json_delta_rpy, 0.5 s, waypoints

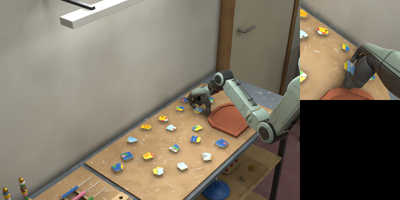R 669 -143 22, 0 0 -100, 100 -8 0, 27, tips 22 24 129, 22 88 131, 8 52 89, -13 48 80. Base. Camera -359 1302 1227, 58 -61 -54, -74 -68 -2

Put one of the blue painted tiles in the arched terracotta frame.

{"arm": {"position": {"x": 0.1, "y": 0.0, "z": -3.1}, "rotation": {"roll": 0.0, "pitch": -0.3, "yaw": -0.1}, "grip": 0.17, "thumb": {"thumb_x": 0.1, "thumb_y": 2.4, "thumb_z": -0.9}, "index": {"index_x": 0.4, "index_y": -5.3, "index_z": -0.8}, "middle": {"middle_x": 0.0, "middle_y": 0.0, "middle_z": 0.1}, "ring": {"ring_x": 0.0, "ring_y": 0.0, "ring_z": 0.1}}}
